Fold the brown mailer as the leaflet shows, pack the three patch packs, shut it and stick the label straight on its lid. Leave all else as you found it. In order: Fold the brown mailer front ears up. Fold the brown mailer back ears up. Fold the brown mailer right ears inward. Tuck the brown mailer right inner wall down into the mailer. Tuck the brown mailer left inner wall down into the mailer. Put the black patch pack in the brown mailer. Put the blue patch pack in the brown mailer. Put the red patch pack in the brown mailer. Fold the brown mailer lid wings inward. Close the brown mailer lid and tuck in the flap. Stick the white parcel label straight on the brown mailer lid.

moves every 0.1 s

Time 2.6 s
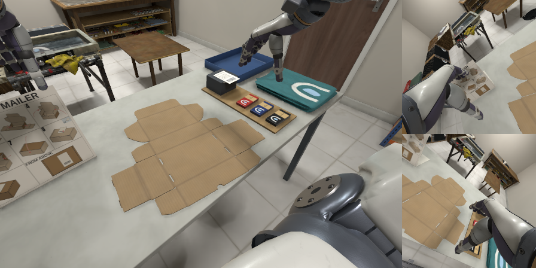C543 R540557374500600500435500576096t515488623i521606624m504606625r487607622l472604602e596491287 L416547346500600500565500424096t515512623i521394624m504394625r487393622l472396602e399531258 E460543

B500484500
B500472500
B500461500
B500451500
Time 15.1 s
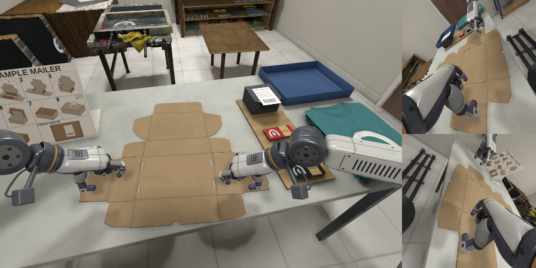C545 R528628322492600502402491518032t516514609i516578609m506544574r490540566l478539559e630571285 L438619319507600503413508452034t516487611i515420612m506456574r490460566l479461559e365575242 E488546

R501509496t500502499i500499499m501500500r499500500 L493533490501507500500i501504496
R501507497t500505499i501495499m500500499r500500499l500500499 L494527492501506500500t500497500i501504499m500500499r500500499
R500504498t500500498i500501498m500500501r500500501l501500500 L496519494500504500500t500499499i500501499m499500500r499500500
R500504498t501504498i501496498m500500499r501500500 L497512497500502500500t500494498i500505498m500500499r500500499
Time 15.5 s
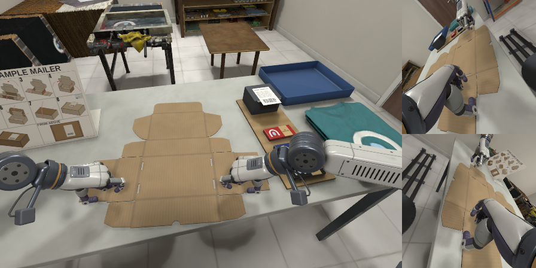C545 R528631320492600502402491518025t516519608i516575608m506544574r490540566l478539559e630571284 L436630315508600503409509459027t516483608i516424608m506456574r490460566l479461559e365576239 E488546

Rt501500499i500501500m500500501r500500501l500500501 L499506499500501500500t500500499i500501500m500500501r500500501
Lr500500501
Rt500499500 Lt500502501r500500501
L500500500i500499500
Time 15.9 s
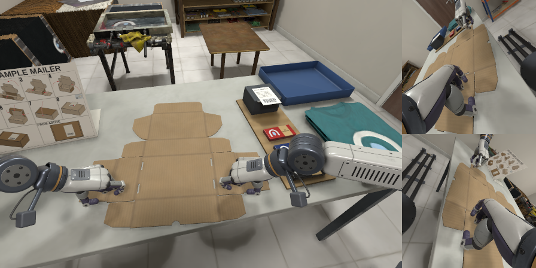C545 R528631320492600502402491518026t516519607i516576608m506544575r490540566l478539560e630571284 L436631315508600503409509460026t516482607i516425608m506456575r490460567l479461559e365576239 E488546

Lr500500499
R500502500 L500502500
R500506499 L502506498
R500511497 L503511497
R499514497 L504514497
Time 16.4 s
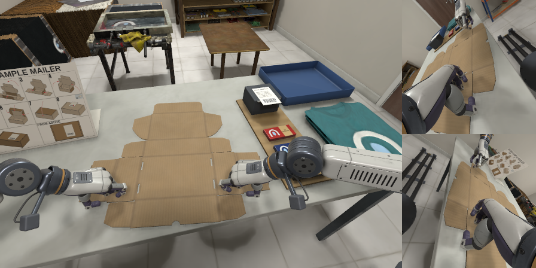C545 R528634319492600501402491518026t516519607i516576608m506544575r490540566l478539560e630572284 L436634314508600503409509460026t516482607i516425608m506456575r490460566l479461559e365577238 E488546

R499514497 L503514498
R499512498 L502511499
R500508500 L501507500
hold
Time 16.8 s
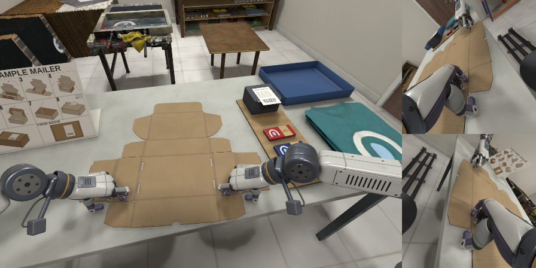C545 R528638319492600502402491518026t516519606i516576608m506544575r490540566l478539560e629574284 L437638314508600503409509460026t516482607i516425608m506456575r490460566l479461559e365579239 E488546

hold
hold
R497501500 L505501500t501500500
R495501500 L509501500
R493501500 L510501500
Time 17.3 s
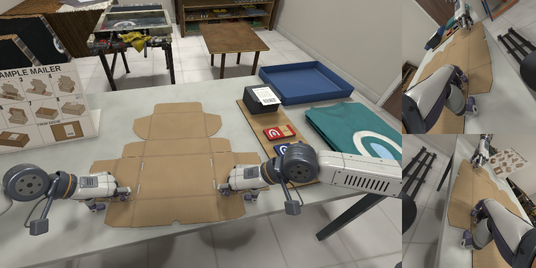C545 R527638319492600502402492518026t516519606i516576608m506544575r490540566l478539560e629575285 L439638314508600503409508460026t516482607i516425608m506456575r490460566l479461559e366580239 E488546

R494501501t500499500 L506501501
R495501504 L503501504
R496501509 L500501507500499499500t500499499
R495501517t500501500 L498501511500498499500
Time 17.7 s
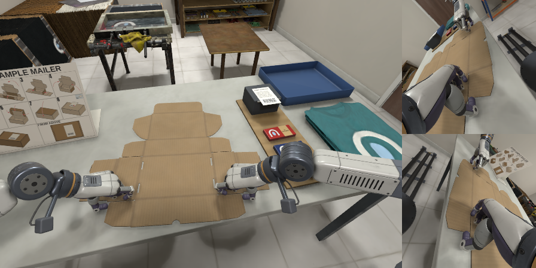C545 R526638321492600502402492518028t517517607i516576608m506544575r490540566l478539560e627576286 L440638315508600503409508460027t517482607i516425608m506456575r490460566l479461559e366581241 E488546

R493501522t500502500 L497501513500497499500
R492501524 L496501512500496500500
R491501523e489506514 L495501509500495500500
R491501519t499503499 L495501504500495500500
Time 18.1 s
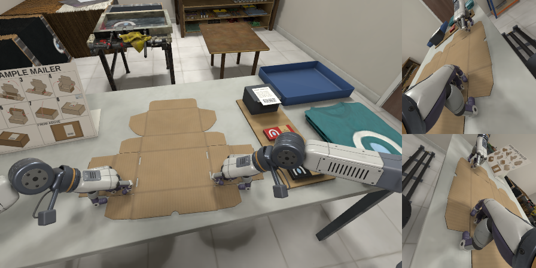C545 R523638329492600501402492518028t517517607i516576608m506544575r490540566l478539560e624579291 L438638319507600504411508455027t516482606i516425608m506456575r490460566l479461559e367581242 E488546

R491501514 L496501501500495499500t501498500
R492501509 L497501498
R494501506t500503499 L498501497500497499500t503498500
R496501503 Lt503498500
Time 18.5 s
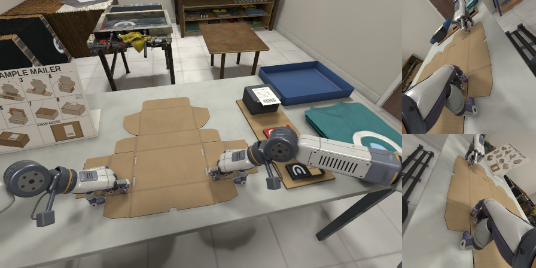C545 R521638333492600501402492518027t516518607i516576608m506544575r490540566l478539560e621581294 L436638319508600504413509451026t515482606i516425608m506456575r490460566l479461559e366580240 E488546

Rt500503499 L501501499500499500500
Rt500503499
Lt503498499
hold
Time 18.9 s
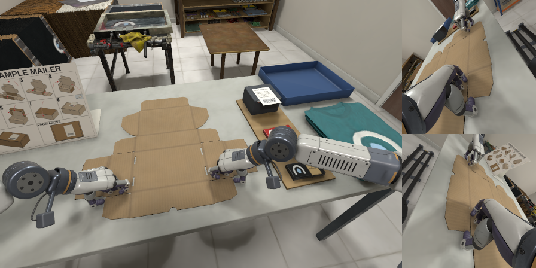C545 R521638333492600502402492518026t516518606i516576608m506544575r490540566l478539560e621581294 L436638319507600504414508450026t516482606i516425608m506456575r490460566l479461559e366580240 E488546

R497498500t501503499 L502499500
R497494500 L503494501
R497489500 L504489502
R496484499 L505484502
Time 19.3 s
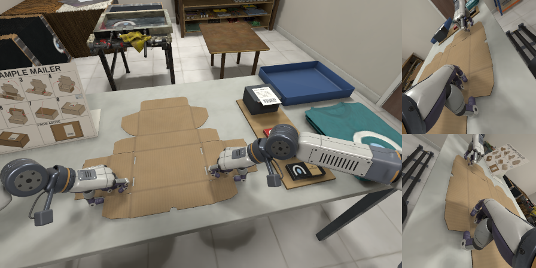C545 R521636333492600502402492518026t515518607i516576608m506544575r490540566l478539560e621580294 L436636319507600504413508451027t517482607i516425608m506456575r490460566l479461559e366579240 E488546

R493481498 L507482501
R490479497 L510479501
R487479497t503503499 L513479502t501497499
R485480497t503503499 L515480502t501497499
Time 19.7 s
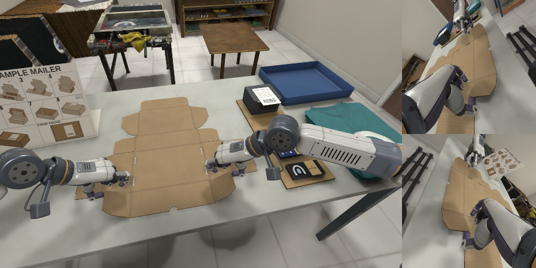C545 R518628333492600502402492518026t515519606i516576608m506544575r490540566l478539560e621578296 L439628320507600504414508450026t517482606i516425608m506456575r490460566l479461559e366578242 E488546

R483483496t503503499 L517483503
R482485496 L519485503
R481490496500500502500 L520489503501500498500
R481496496501500505500 L519496503502500496500e503502508
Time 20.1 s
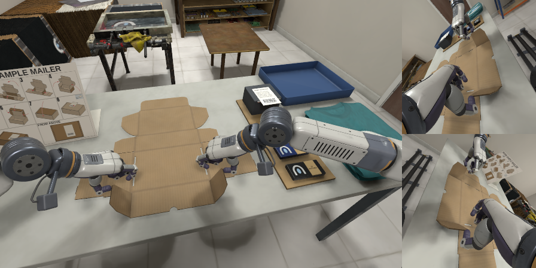C545 R511622332490600502402490517024t517521605i516576608m506544575r490540566l478539560e617579300 L446622321509600505414510451025t517480606i516425608m506456575r490460566l479461559e367578246 E488546

R480500496501500509500 L520501503504500492500
R478504495502500512500t502500501 L522505504506500489500
R476508496502501514500t500500501i500497499m500500499r500500499 L523509504507499487500t500500501i500502499m500500499
R476511497502503516500t501497502i500498500 L523512505508498485500t501503502i500502500
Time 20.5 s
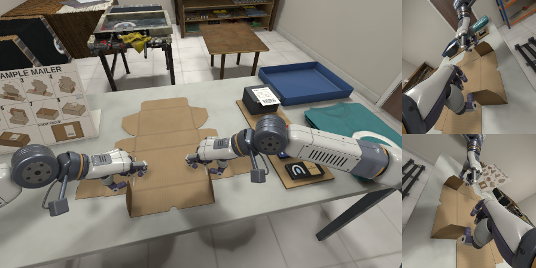C545 R502621331475597505405474518019t517524605i516574607m506544574r490540566l478539560e615583300 L455622322522597513416526452021t517477605i516425607m506456574r490460566l479461559e368581247 E488546

R478514497503505517500t499497503 L521513505508496484500t499503502i500502500
R480509496504505519500t500503500i500497499m500500498r500500499l501501498 L520508503510495484500t500495500i501504499m500500498r500500498l500500499
R484510494505505518500m500500497r500501498 L517509500510495486500t500495499i501503499m500500497l500499498
R487513496505505516500t500505499i500497499r500500498l501500498 L514513500510495486500t500495499i500503499r500499498
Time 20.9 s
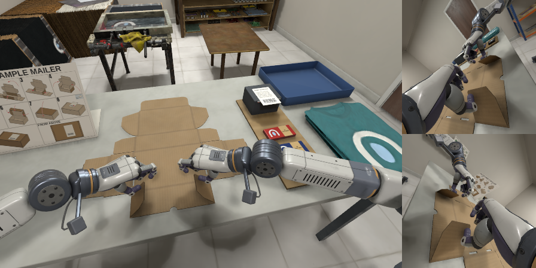C545 R495625329455589511414454522018t517524606i517572607m506544572r490540565l479540558e615591294 L463625324539589525426546451018t517475606i517429607m506456572r490460564l478461558e369587242 E488546

R490515497504505514500t500504500i500497500m500500498r500500498l500500498 L510515502508495488500t500497500i500502500m500500498r500499498l501500498
R493514499503505512500i500497500m500500498r500500498l500500498 L507514502507494490500t500497500i500503500m500500498r500499498l501500498
R495511499503504509500t501504499i501497499m500500498r500501498 L505511501506496492500t500497500i500503500m500500498r500500498
R497507499502502507500t501496501i500501501m500500504r500500502l500500502 L504508500505498494500t500504501i500499501m500500504r500501503l500501502
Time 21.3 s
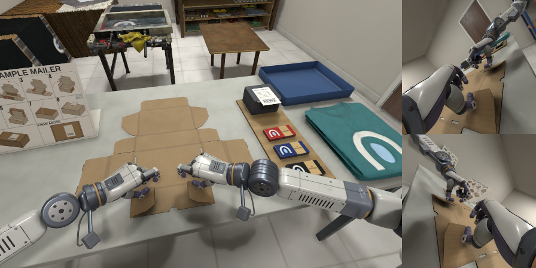C545 R491630328441578519425438524012t517529605i518568606m506544570r490541562l479540556e614599287 L466630324550578538438562452012t517471605i517432606m506456570r490459562l479460556e372595237 E488546

Rt500494501r500500502l500500502 L501504500t500506501r500501503
R501499501500500500500t500492502 L500498500500500500500t501507501r500500502
R503492502499499496500t500493501i500502500r500500502l500500501 L497492500497501504500t501507501i500498500r500500502l500500502e488477513
R506484502498498492500t500494501 L494484500495502506500e484465518
